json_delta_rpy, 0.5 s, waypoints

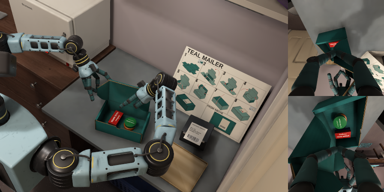R 534 -171 176, -1 57 -82, -100 -2 0, 0, tips 19 -3 126, 19 9 131, -19 66 131, -19 -69 130. L 494 -11 168, 1 -57 -82, 100 3 -1, 0, tips 19 6 130, 19 -6 130, -19 -66 131, -19 66 131. Base. Camera -191 -603 1139, 59 32 -74, 55 -83 9

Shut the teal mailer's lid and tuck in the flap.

{"right": {"position": {"x": -33.3, "y": 3.9, "z": -4.7}, "rotation": {"roll": -0.2, "pitch": 0.0, "yaw": 0.3}, "thumb": {"thumb_x": -0.1, "thumb_y": 1.2, "thumb_z": -0.5}, "index": {"index_x": 0.0, "index_y": -5.0, "index_z": -1.8}, "ring": {"ring_x": 0.0, "ring_y": 11.2, "ring_z": 4.0}}, "left": {"position": {"x": -2.5, "y": 20.1, "z": 3.0}, "rotation": {"roll": -0.4, "pitch": -0.5, "yaw": 0.0}, "thumb": {"thumb_x": -0.1, "thumb_y": -0.7, "thumb_z": -0.8}, "index": {"index_x": 0.0, "index_y": 9.7, "index_z": -5.6}, "middle": {"middle_x": 0.0, "middle_y": -0.5, "middle_z": 0.1}}}
